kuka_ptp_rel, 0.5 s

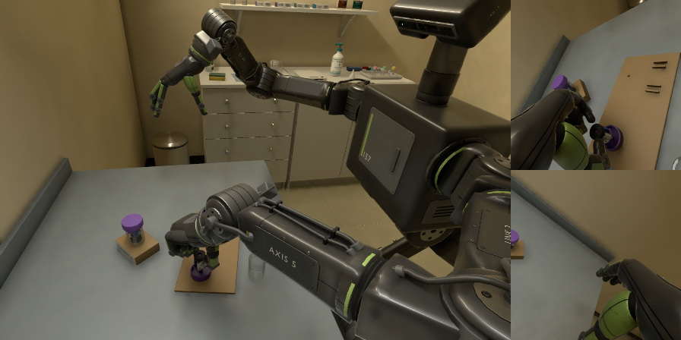R joints 88 40 -52 95 -119 102 -138, 550 -213 998, 0 0 -100, 100 0 0, 96, tips 15 -12 123, 21 106 124, 4 106 125, -13 107 122, -28 104 102. L joints 98 45 -102 101 90 -45 5, 519 110 815, 3 -2 -100, -62 78 -3, 15, tips 17 -26 106, 17 -68 108, 7 -44 72, -10 -41 64, -22 -40 57. Torso joints 256. Base. Camera 500 518 1272, -18 -83 -53, -98 18 5

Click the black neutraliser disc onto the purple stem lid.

L: PTP_REL {A1 0.28, A2 -0.22, A3 0.41, A4 -0.47, A5 0.64, A6 -0.56, A7 -0.41}
L: GRIP(7.6)
L: SET_thumb({thumb_x 0.0, thumb_y -1.6, thumb_z -0.9})
L: SET_index({index_x 0.7, index_y 6.2, index_z -1.9})
L: SET_ring({ring_x 0.1, ring_y 0.6, ring_z 0.7})
L: SET_little({little_x 0.2, little_y 0.7, little_z 0.4})
